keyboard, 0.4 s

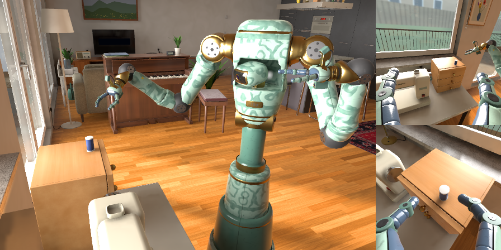R -289 287 914, -36 58 -73, -91 -3 42, 44, tips 0 -28 96, 0 27 97. L 250 122 672, -100 7 0, 0 -3 100, 83, tips 0 50 96, 0 -49 97. Camera 1447, 1 36 93, 100 -2 0

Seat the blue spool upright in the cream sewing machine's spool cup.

R> a17 f55 s4 i3 e3 l4
